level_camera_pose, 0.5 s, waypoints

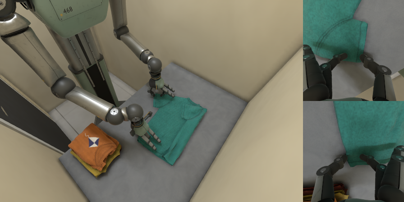R -64 763 299, 7 100 -4, 81 -8 -58, 31, tips 0 -25 145, 23 100 132, 0 23 146, -23 103 129. L 28 760 578, 8 99 -11, -99 9 6, 30, tips 0 25 144, 23 -101 130, 0 -23 146, -23 -103 129. Base. Camera 785, -1 82 57, 100 2 0
R484691325507600496581492442031t500500500i500500500m500500500r500500500 L507690394508599489401509506030t500500500i500500500m500500500r500500500 B500500500

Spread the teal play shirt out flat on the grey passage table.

R484692325507600496581492442030i500503497 L507691395508599489401509506031i500498499
